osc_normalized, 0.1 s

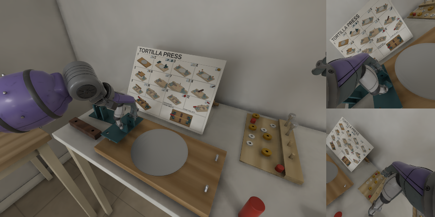R 444 -194 346, 0 0 -100, 100 0 0, 96, tips 15 -12 123, 21 106 124, 4 106 125, -13 107 122. L 528 245 101, 0 5 -100, -96 27 1, 40, tips 15 -19 124, 24 -73 125, 6 -74 125, -11 -43 55. Base. Camera 178 22 447, 78 20 -59, 25 -97 0

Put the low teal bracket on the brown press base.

[0.000, 0.000, 0.000, 0.000, 0.000, 0.000, -1.00, 0.000, 0.000, 0.000, 0.000, 0.000, 0.000, 0.000, 0.000, 0.000, 0.000, 0.000, 0.000, 0.006, 0.004, -0.012, 0.000, 0.000, 0.000, 0.47, 0.000, 0.000, 0.000, 0.000, 0.000, 0.000, 0.000, 0.000, 0.000, 0.000, 0.000, 0.000, 0.000, 0.000, 0.000]
